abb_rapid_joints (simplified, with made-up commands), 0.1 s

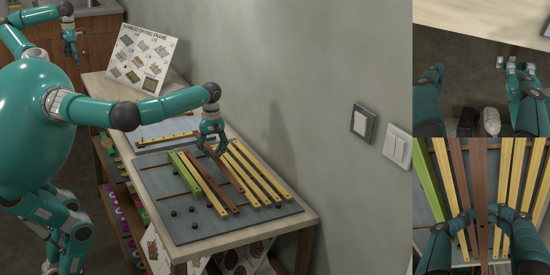R joints 82 103 -52 84 102 -89 15, 494 -538 92, 4 0 -100, 99 -15 4, 16, tips 0 -16 144, 12 17 145, -12 17 146. L joints 124 130 -69 132 -60 103 -56, 291 404 191, 0 0 -100, 0 -100 0, 126, tips 0 75 145, 12 -74 147, -12 -74 147. Torso joints 357. Base. Camera -269 -1778 958, 45 75 -48, 86 -51 0
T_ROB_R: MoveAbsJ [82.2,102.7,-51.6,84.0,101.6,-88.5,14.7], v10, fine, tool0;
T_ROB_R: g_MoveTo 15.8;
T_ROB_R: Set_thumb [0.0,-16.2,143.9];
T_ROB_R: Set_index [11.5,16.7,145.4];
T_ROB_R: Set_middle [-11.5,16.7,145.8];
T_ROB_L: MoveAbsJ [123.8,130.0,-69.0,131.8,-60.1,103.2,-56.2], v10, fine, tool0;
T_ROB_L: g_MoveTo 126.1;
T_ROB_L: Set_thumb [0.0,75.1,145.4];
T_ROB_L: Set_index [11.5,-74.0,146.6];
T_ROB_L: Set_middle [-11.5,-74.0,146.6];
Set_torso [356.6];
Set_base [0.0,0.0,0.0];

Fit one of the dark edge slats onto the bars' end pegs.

T_ROB_R: MoveAbsJ [83.2,104.1,-49.5,93.8,102.4,-89.9,23.9], v400, fine, tool0;
T_ROB_R: g_MoveTo 1.3;
T_ROB_R: Set_thumb [0.0,7.3,132.3];
T_ROB_R: Set_index [11.5,-2.4,137.8];
T_ROB_R: Set_middle [-11.5,-3.1,138.0];
Set_base [0.0,-0.1,0.0];
